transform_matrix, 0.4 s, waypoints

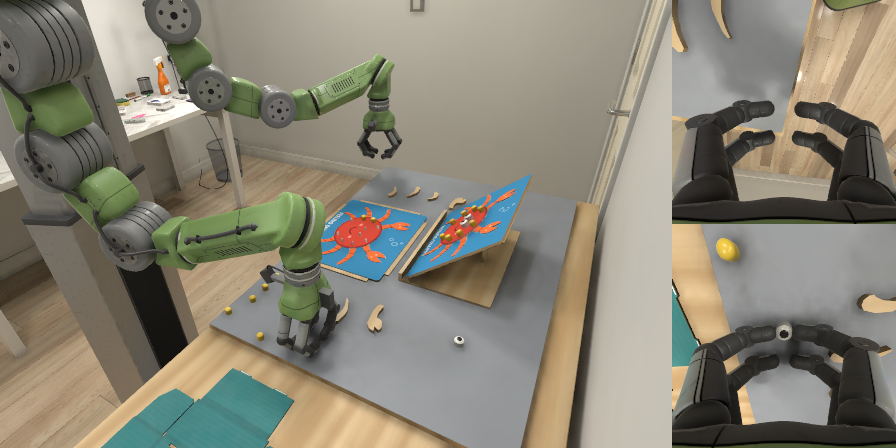R 443 -239 12, 0 0 -100, 37 93 0, 14, tips 18 -15 131, 18 16 131, -18 13 131, -18 -13 131. L 513 456 74, 1 0 -100, -98 21 -1, 19, tips 18 17 131, 18 -17 131, -18 -17 130, -18 17 130. Base. Camera 606 -741 580, -17 83 -53, 98 16 -6
right matrix: -0.931 0.365 0.000 0.443 0.365 0.931 -0.001 -0.239 0.000 -0.001 -1.000 0.012; gripper: 0.014; thumb: 0.018 -0.015 0.131; index: 0.018 0.016 0.131; middle: -0.018 0.013 0.131; ring: -0.018 -0.013 0.131
left matrix: -0.212 -0.977 0.007 0.513 -0.977 0.212 -0.003 0.456 0.002 -0.007 -1.000 0.074; gripper: 0.019; thumb: 0.018 0.017 0.131; index: 0.018 -0.017 0.131; middle: -0.018 -0.017 0.130; ring: -0.018 0.017 0.130
base: 0.000 0.000 0.000

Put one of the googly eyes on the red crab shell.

right matrix: -0.931 0.365 -0.001 0.443 0.365 0.931 -0.002 -0.239 0.000 -0.002 -1.000 0.012; gripper: 0.017; thumb: 0.018 -0.017 0.131; index: 0.018 0.017 0.131; middle: -0.018 0.005 0.131; ring: -0.018 -0.005 0.131
left matrix: -0.212 -0.977 0.007 0.514 -0.977 0.212 -0.003 0.456 0.001 -0.007 -1.000 0.074; index: 0.018 -0.017 0.130; middle: -0.018 -0.018 0.130; ring: -0.018 0.016 0.130
